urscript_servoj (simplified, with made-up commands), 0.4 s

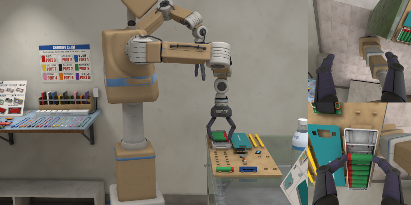R joints 88 19 -112 92 -68 -3 -3, 380 -180 49, -1 0 -100, -97 23 1, 61, tips 0 -39 146, 0 39 147. L joints 131 21 -126 102 -63 32 -103, 396 219 267, 0 0 -100, 0 -100 0, 126, tips 0 75 146, 0 -74 147. Torso joints 741. Base. Camera -163 -1765 580, 15 97 -22, 99 -16 -3
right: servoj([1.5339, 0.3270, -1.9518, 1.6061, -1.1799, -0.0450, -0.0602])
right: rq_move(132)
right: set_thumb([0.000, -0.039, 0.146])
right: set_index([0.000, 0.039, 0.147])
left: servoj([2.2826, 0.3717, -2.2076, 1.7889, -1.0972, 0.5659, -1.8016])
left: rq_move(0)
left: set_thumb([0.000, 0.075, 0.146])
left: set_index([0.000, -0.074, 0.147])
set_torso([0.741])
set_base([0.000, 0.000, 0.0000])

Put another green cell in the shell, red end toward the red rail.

right: servoj([1.5334, 0.3272, -1.9524, 1.6077, -1.1796, -0.0473, -0.0590])
right: rq_move(105)
right: set_thumb([0.000, -0.045, 0.146])
right: set_index([0.000, 0.045, 0.147])
set_base([0.000, 0.000, -0.0003])
